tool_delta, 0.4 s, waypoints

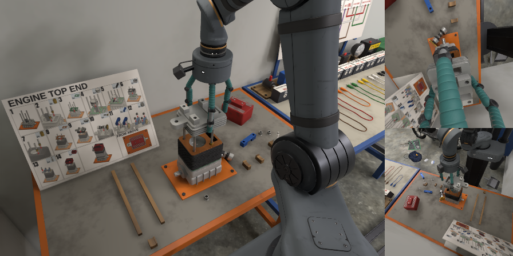R 56 450 587, 0 100 1, 87 0 -49, 107. Base. Camera 684, 1 65 76, 100 -2 0

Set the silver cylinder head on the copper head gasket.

R499499550501499500491 B500500500
